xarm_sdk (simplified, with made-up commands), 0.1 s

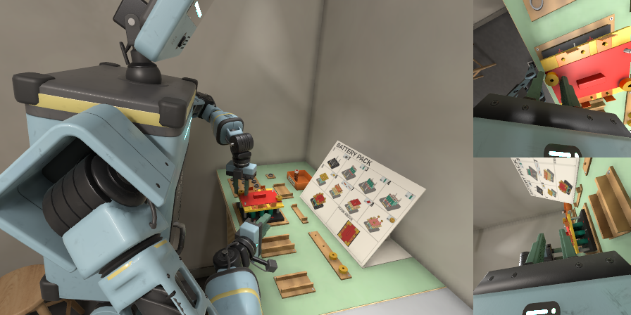R 326 70 132, 60 80 0, 0 0 -100, 28. L 272 317 98, 0 0 -100, 90 -45 0, 32. Base. Camera 183 -563 633, 7 91 -40, 100 -8 0
right.set_servo_cartesian([325.6, 70.3, 131.5, -90.0, -0.2, -37.2])
right.set_gripper_position(219)
left.set_servo_cartesian([271.7, 316.5, 97.9, 179.8, 0.0, 63.6])
left.set_gripper_position(251)
base.move(0.0, 0.0, 0.0)

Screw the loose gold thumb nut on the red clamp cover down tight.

right.set_servo_cartesian([325.9, 70.2, 131.5, -90.1, -0.2, -37.2])
left.set_servo_cartesian([271.5, 316.7, 97.9, 179.8, 0.0, 84.5])
base.move(-0.1, 0.0, 0.0)
